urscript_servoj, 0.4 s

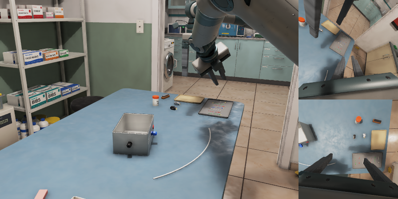R joints 116 21 -103 67 -67 97 -136, 706 -156 215, 0 0 -100, 0 -100 0, 128. L joints 133 19 -130 104 0 28 -16, 559 -100 208, -1 -75 -66, -61 -52 60, 26. Torso joints 535. Camera 227 910 453, 53 -79 -31, -83 -55 1
servoj([2.0282, 0.3745, -1.8008, 1.1728, -1.1612, 1.6862, -2.3679]) # right
rq_move(0) # right
servoj([2.3236, 0.3241, -2.2728, 1.8219, 0.0044, 0.4907, -0.2832]) # left
rq_move(203) # left
set_torso([0.535])

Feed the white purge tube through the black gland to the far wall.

servoj([2.4104, 0.0202, -2.4873, 1.8764, -0.5345, 0.5625, -0.2202]) # left
